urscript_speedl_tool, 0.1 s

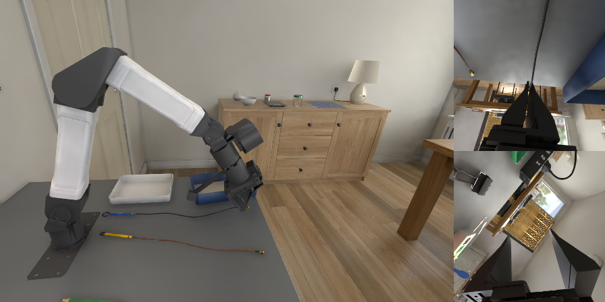R -51 296 -217, 83 11 55, -38 -63 68, 75. L 56 386 495, 53 85 5, -3 -4 100, 4. Camera 1221, 2 40 92, 100 -4 0

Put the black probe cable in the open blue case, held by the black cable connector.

speedl(in_tool([0.000, 0.000, 0.000, 0.00, 0.00, 0.00]), a=5) # right
rq_move(0) # right
speedl(in_tool([-0.092, 0.017, -0.212, -0.10, -0.35, -0.15]), a=5) # left
rq_move(254) # left
